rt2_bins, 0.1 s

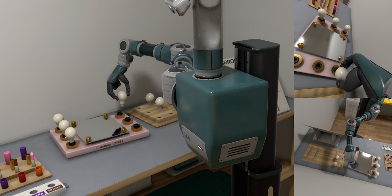R 82 -762 131, -24 5 -97, 95 -18 -24, 37, tips 15 19 124, 24 70 126, 6 70 125, -10 42 56, -22 42 51. Base. Camera 510 845 677, -31 -90 -32, -94 34 -7

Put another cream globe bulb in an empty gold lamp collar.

0 133 126 127 128 128 149 196 128 128 128 128 128 128 128 128 128 128 128 128 128 128 128 128 128 128
